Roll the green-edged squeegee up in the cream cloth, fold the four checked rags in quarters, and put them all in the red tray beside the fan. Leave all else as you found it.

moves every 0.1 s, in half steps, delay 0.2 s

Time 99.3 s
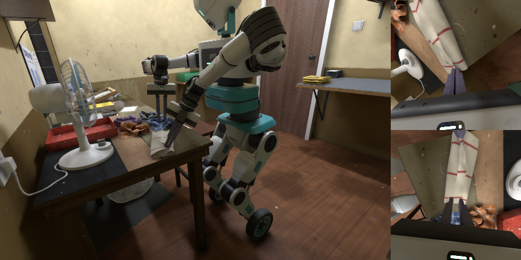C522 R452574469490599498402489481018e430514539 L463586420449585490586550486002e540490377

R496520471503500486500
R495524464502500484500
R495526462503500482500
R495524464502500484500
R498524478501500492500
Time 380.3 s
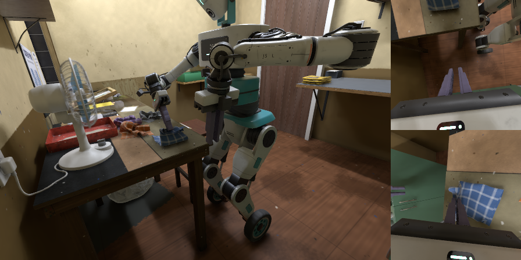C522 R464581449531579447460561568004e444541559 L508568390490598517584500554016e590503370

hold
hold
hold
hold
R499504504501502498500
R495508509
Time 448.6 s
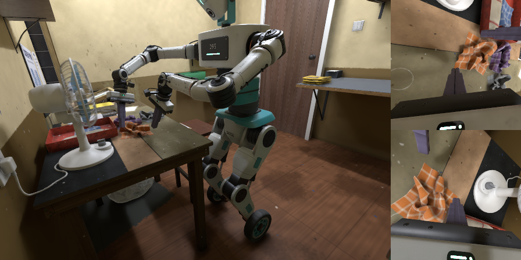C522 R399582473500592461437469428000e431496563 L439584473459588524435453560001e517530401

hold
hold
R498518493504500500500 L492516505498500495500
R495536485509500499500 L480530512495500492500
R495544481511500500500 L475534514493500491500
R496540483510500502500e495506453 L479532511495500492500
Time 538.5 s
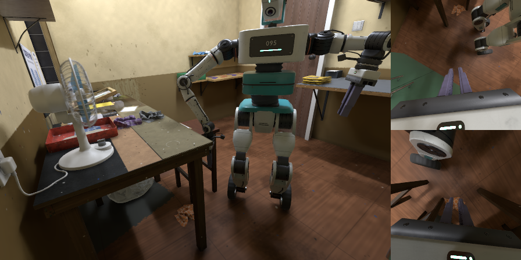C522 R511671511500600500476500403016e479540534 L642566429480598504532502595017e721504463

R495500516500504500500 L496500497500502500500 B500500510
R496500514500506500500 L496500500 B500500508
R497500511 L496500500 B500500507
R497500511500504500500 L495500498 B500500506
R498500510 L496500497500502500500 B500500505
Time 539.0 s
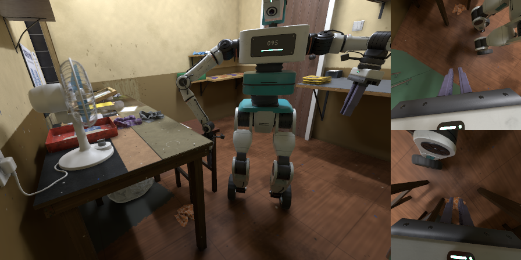C522 R511671511500600500476500403016e478540533 L645566430480598504529502596017e723504466

R497500508500502500500 L496500497 B500500504
R498500505 L495500498
R497500508500502500500 L495500498
R497500517500504500500 L497500499500502500500
R499500516500504500500 L497500499 B502500500
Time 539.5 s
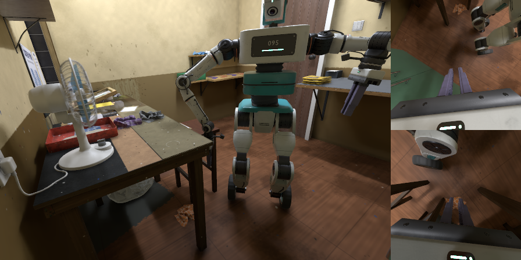C522 R511671512500600500475500403016e478539532 L646566430480598504528502596017e723505467

R501500511 B503500500
R501500511 B505500501
R503500514 B506500500
R503500514 B507500500
R504500516 B508500500
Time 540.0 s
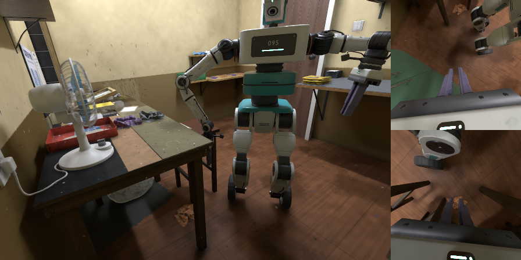C522 R511671515500600500473500404016e477539534 L645566429480598504529502596017e722505465

R505500520 B510500500
R506500521 B511500500
R507500523 B512500500
R506500526 B513500500
R507502528 B514500500
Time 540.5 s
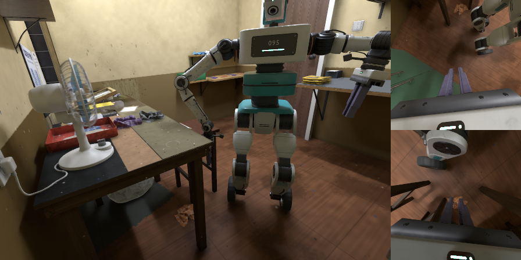C522 R511671515500600500473500404016e476539532 L643566424480598504529502596017e721505460

R507500528 B515500500
R508500529 B515500500
R509500531 B516500500
R509500531 B516500500
R507500532 B516500500
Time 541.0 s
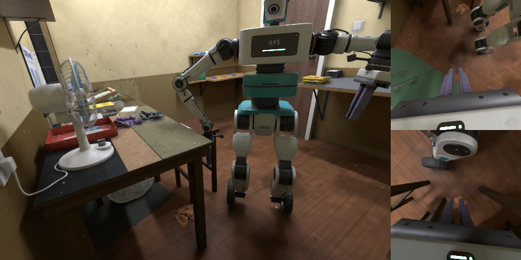C522 R511671515500600500473500404016e474540529 L641566417480598504529502596017e719505453

R509500531 B516500500
R510500533 B517500500
R510500533 B517500500
R509500531 B516500500
R508500529 B515500500
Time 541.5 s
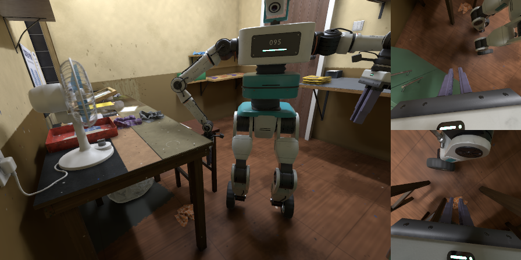C522 R511671515500600500473500404016e472540525 L639566408480598504529502596017e717505444

R506500530 B515500500
R507500528 B515500500
R507500528 B514500500
R506500526 B513500500
R505500524e501502502 B512500500
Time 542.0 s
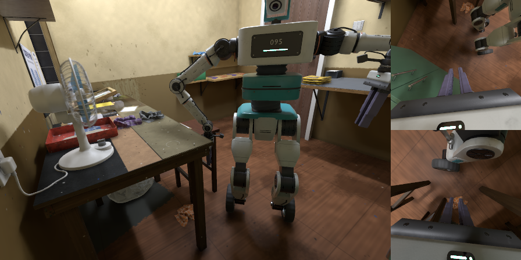C522 R511671515500600500473500404016e470541521 L637566400480598504529502596017e714505436

R506500521e501502502 B511500500
R506500517 B510500500
R505500520 B509500500
R503500514 B507500500
R504500512 B506500500
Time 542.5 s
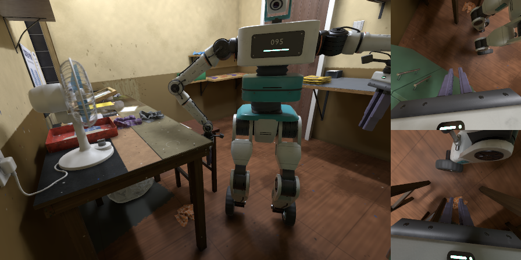C522 R511671515500600500473500404016e469541516 L635566393480598504529502596017e713505430

R502500508 B505500500
R503500505 B504500500
R502500504
hold
hold
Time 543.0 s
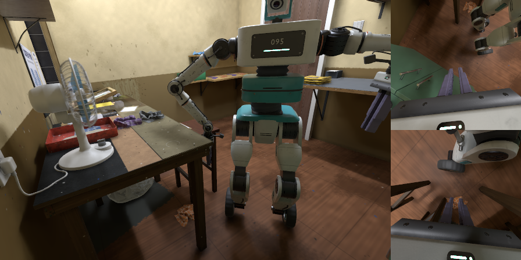C522 R511671515500600500473500404016e469541515 L634566390480598504529502596017e712505427

hold
R499516498501502502540
R499536498502504504540
R499554498500508504540
R496566497501508506540
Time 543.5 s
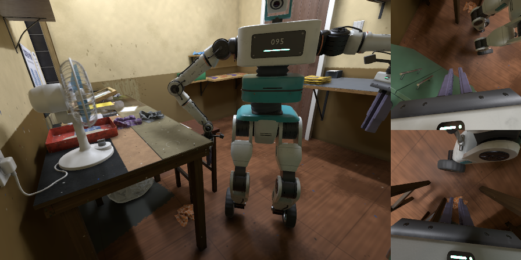C522 R511672515499600500472500404016e469542515 L634566390480598504529502596017e712505427

R496572496502508508540
R496572496502510508540
R491570500501510506520
R487570497501510506500
R484570499501512506500
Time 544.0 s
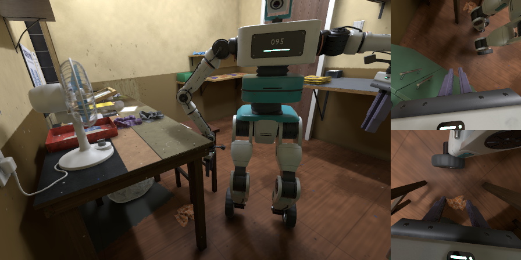C522 R510690514493600501465499406073e481556513 L634566390480598504529502596017e712505427

R483566497499512507500
R485552501501508506500
R489534501500506504500
R493518499
hold
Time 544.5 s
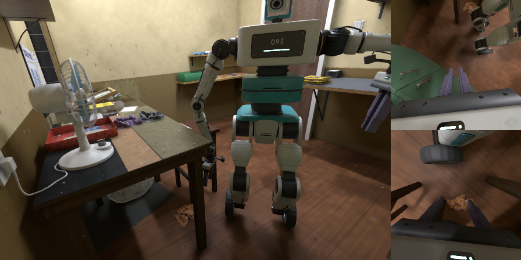C522 R506708514489599503456497410075e499568511 L634566390480598504529502596017e712505427

R497500499
hold
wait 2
R500502500 L500502500
R500510500e499510494 L500510500e500510500
R500522500e497522495 L500522500e500524500
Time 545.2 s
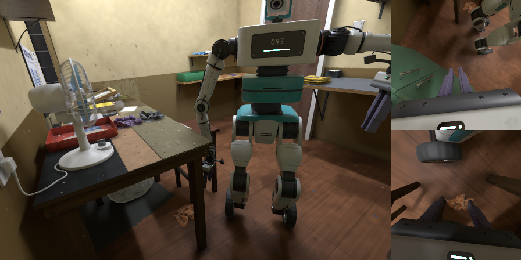C522 R505711514488599502455496411075e503569510 L634566390480598504529502596017e712505427

R502532499e495534498 L500534500e500534500
R500542500e504542498 L500542500e500540500
R500550500e519548497 L500550500e500544500
R500550500e520548499 L500548500e500542500
R500544500e505542502 L500542500e500540500
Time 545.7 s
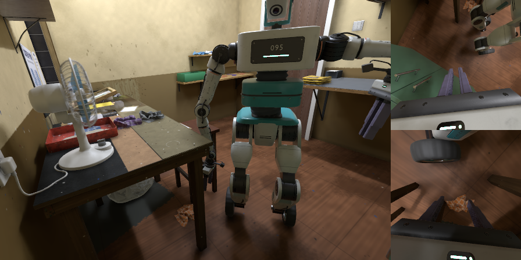C522 R505718514487599502455496411075e504576509 L634573390480598504529502596017e712512427

R500542500e503542501 L500542500e500542500
R501540502e500540500 L500540500e500540500
R501540502e500540500 L500540500e500540500
R500538500e494538501 L500538500e500540500
R500538500e496540500 L500538500e500540500
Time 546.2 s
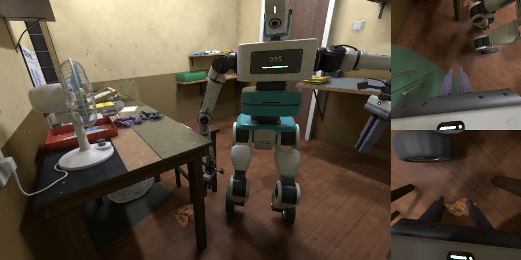C522 R505730514488599502455496411075e507589509 L634586390480598504529502596017e712523427

R499540498e502540499 L500540500e500540500
R500540500e500540500 L500538500e500538500
R501542502e502542499 L500540500e500540500
R500540500e497540499 L500540500e500542500
R501540497e498540501 L500540500e500542500
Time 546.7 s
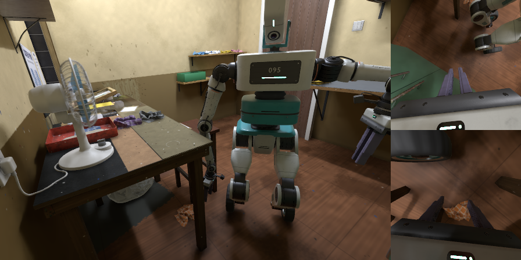C522 R505741514488599502455496411075e507600509 L634596390480598504529502596017e712534427

R498538501e496540502 L500540500e500540500
R501540502e500540500 L500540500e500540500
R500540500e500540500 L500540500e500540500
R502534499e488536499 L500534500e500538500
R500524500e472528503 L500524500e499534498
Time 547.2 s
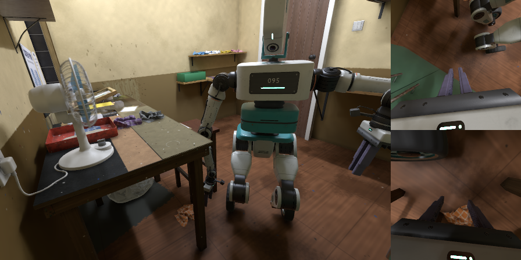C522 R505752514487599502455496411075e506611509 L634608390480598504529502596017e712546427

R497512499e481514503 L500512500
Re496504500
L500500500
hold
hold
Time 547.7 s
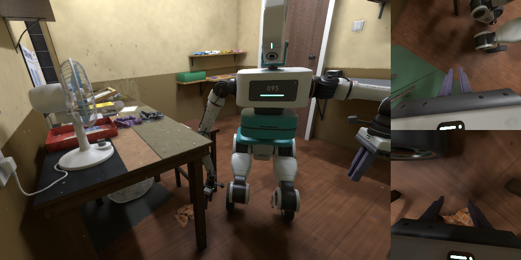C522 R505758514487599502455496411075e503617510 L634613390480598504529502596017e712552427

hold
R500506500e502506499 L500506500
R500520500e502520499 L500520500e500520500
R500536500e504536500 L500536500e500534500
R501548502e513546500 L500546500e500542500
R503552501e520550499 L500550500e500544500
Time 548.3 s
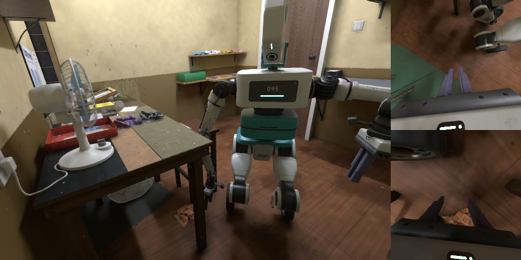C522 R505760514487599502455496411075e503619509 L634615390480598504529502596017e712554427

R500546500e509546500 L500548500e500544500
R500536500e491538500 L500538500e500540500
R500524500e474528502 L500524500e500534500
hold
hold
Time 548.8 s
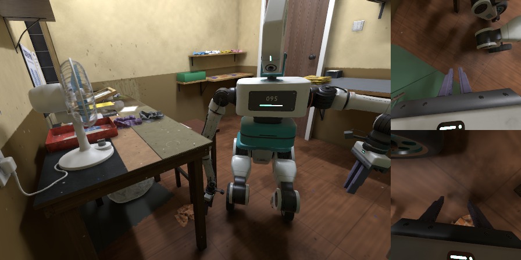C522 R505772514488599502455496411075e505631509 L634628390480598504529502596017e712566427

hold
L500502500
hold
R496500500
R485498501501500502500
R469496500502500504500
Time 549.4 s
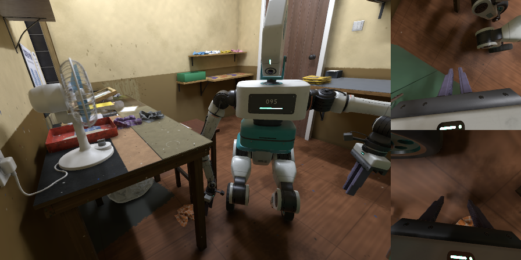C522 R505773514487599502455496411075e503632510 L634629390480598504529502596017e712568427

R456494497501500506500
R449492497501500506500
R448492499501500506500
R448492499501500506500
R449492497501502506500
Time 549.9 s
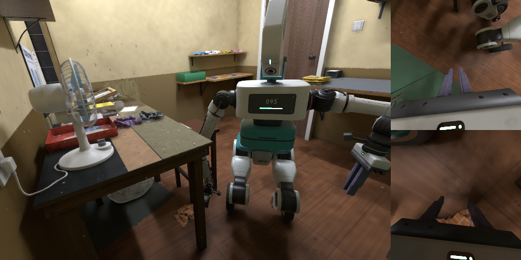C522 R496772513484599503455495411075e500631509 L634629390480598504529502596017e712568427

R452492497
R463494498502500504500
R476496501
hold
hold
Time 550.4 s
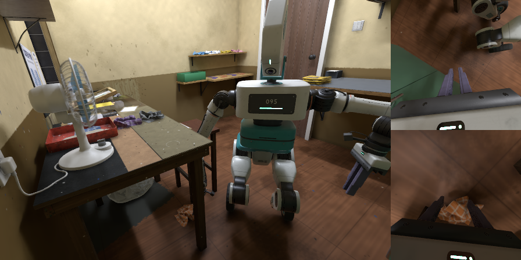C522 R484770513479598505454494411075e495629508 L634629390480598504529502596017e712568427

hold
hold
R500502500
R500508500e502508499 L500508500e500508500
R500520500e499522498 L500522500e500522500
R500532500e497532499 L500532500e500532500
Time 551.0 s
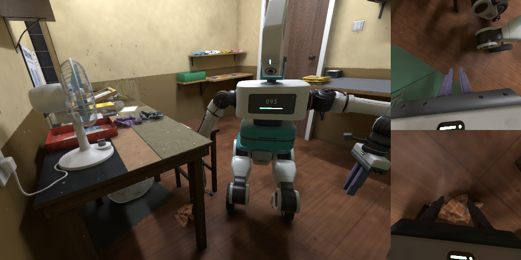C522 R482770513479598505454494411075e495629508 L634629390480598504529502596017e712568427

R499532498e498532501 L500530500e500530500
R500518500e498518501 L500516500e500518500
Re498504501
hold
L500502500
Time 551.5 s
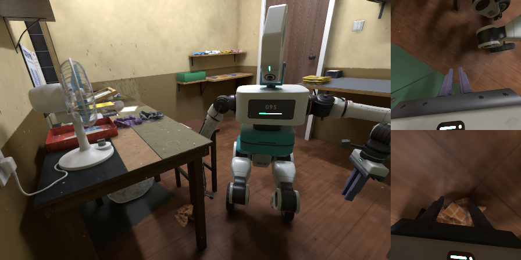C522 R482776513479598505454494411075e495635508 L634635390480598504529502596017e712574427

hold
R500500500500500500505
R491498500
R478492500
R469488500498500501500
R470488502
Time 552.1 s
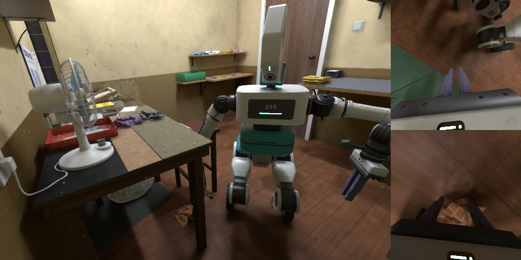C522 R482776513479598505455494411075e495635508 L634635390480598504529502596017e712574427

R468488503
R469488500
R476490501
R489496501
hold
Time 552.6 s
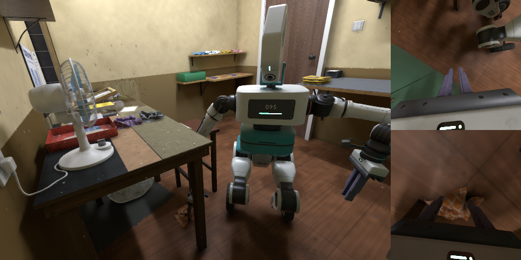C522 R473773514478598504455494411080e489632509 L634635390480598504529502596017e712574427

hold
hold
R500506500e499506498 L500506500e500506500
R500520500e499520498 L500520500e500520500
R502534499e497534499 L500534500e500534500
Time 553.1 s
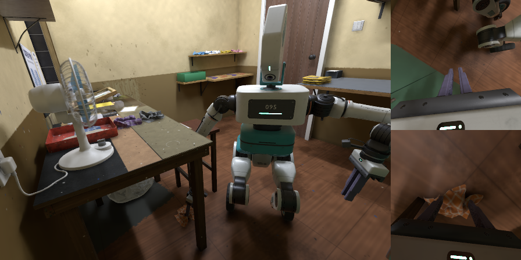C522 R471772514478598504454494411080e489631509 L634635390480598504529502596017e712574427

R500538500e496538500 L500538500e500540500
R498530501e496530500 L500530500e500534500
R498516501e498516501 L500516500
Re502504499
hold
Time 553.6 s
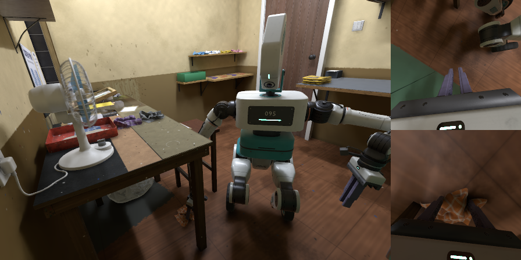C522 R471780514478597504455493411080e488639509 L634643390480598504529502596017e712582427

hold
hold
R503504501501498497500
R503508501501498493500
R501508502503500492500
R498506501504500494500
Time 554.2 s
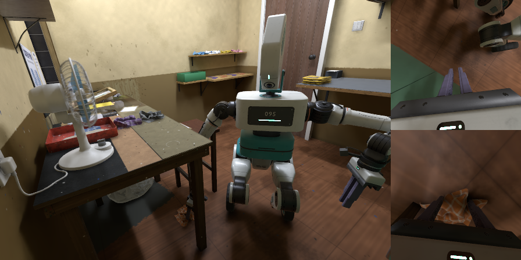C522 R472781514479598504455494411080e489640509 L634644390480598504529502596017e712583427

hold
R500502500499500498500
hold
hold
R500500500
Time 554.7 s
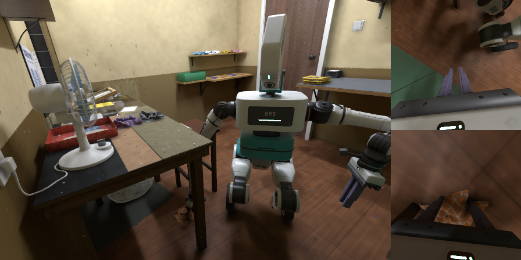C522 R472782514484599505455497411080e490641507 L634644390480598504529502596017e712583427

hold
hold
hold
R500502500
hold
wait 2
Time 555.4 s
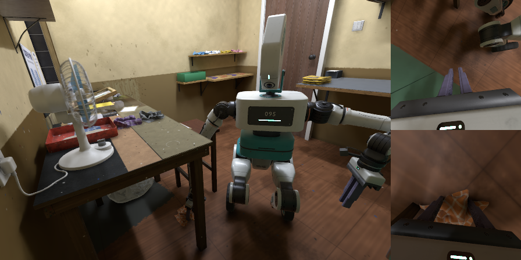C522 R472782514484599505455497411080e491641507 L634644390480598504529502596017e712583427

R500500500500500500495
R500502500
hold
R501502502502500499495
R501502502
R499502498500500500495
R500502500
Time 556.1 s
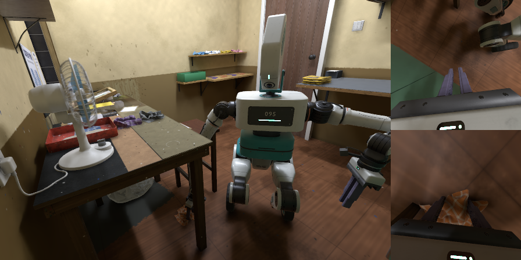C522 R472783514484599505455498411070e491642507 L634644390480598504529502596017e712583427

R500502500500500500495
hold
R499502498500500500495
hold
R499502498498500501495
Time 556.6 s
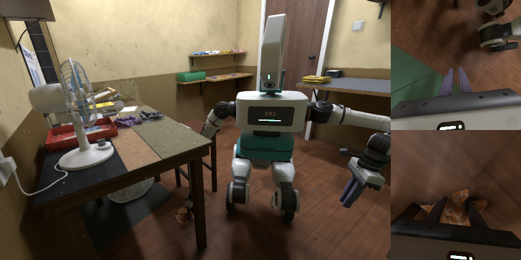C522 R472783514484599506455498411060e492642506 L634644390480598504529502596017e712583427

hold
R501502497500500500495
hold
R501502497498500501495
hold
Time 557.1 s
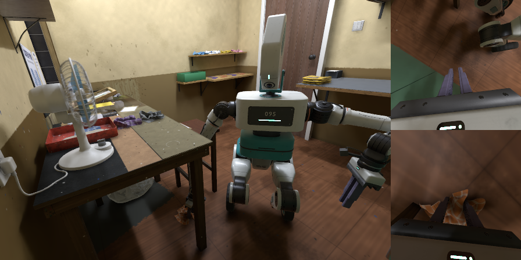C522 R471783514484599506455498411045e492642507 L634644390480598504529502596017e712583427

R501502497500500500495
hold
R501502497500500500495
hold
R502502499500500500495
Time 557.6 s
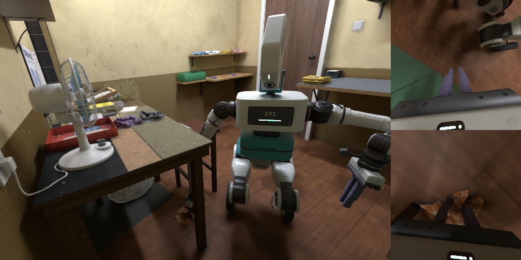C522 R471783514484599506455498411036e492642506 L634644390480598504529502596017e712583427

hold
R502504499500500500495
hold
R503502501499500498495
hold
